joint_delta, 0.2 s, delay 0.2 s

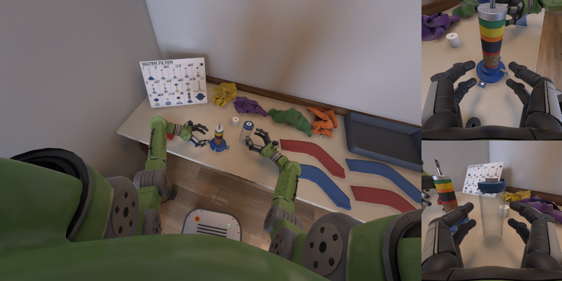R joints 23 -4 22 57 120 -85 8, 580 -149 108, 67 74 0, 74 -67 0, 63, tips 18 -39 146, 18 39 146, -18 39 146, -18 -39 146. L joints 18 -9 55 40 97 -113 31, 533 117 101, 20 -85 -50, -97 -23 0, 58, tips 18 37 146, 18 -37 147, -18 -37 147, -18 37 146. Torso joints 714. Base. Camera 101 11 786, 52 9 -85, 16 -99 0

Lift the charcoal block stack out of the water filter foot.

R478454521543503439547501t500499500i500501500m500501500r500500500 L500501499499499500500501t500500501i500500500m500500500r500501501 B500500500
